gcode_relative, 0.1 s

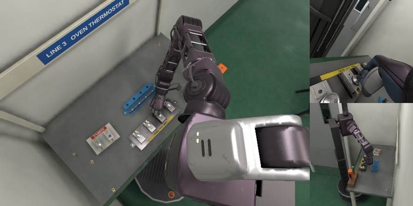R 168 -220 874, -6 35 -93, 10 93 34, 0, tips 18 37 68, 14 40 105, 5 37 63, -8 34 56, -19 32 50. Base. Camera 186 53 1824, 1 -32 -95, -97 -23 6

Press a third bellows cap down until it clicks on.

G91 G1 X-0.2 Y0.1 Z-2.0
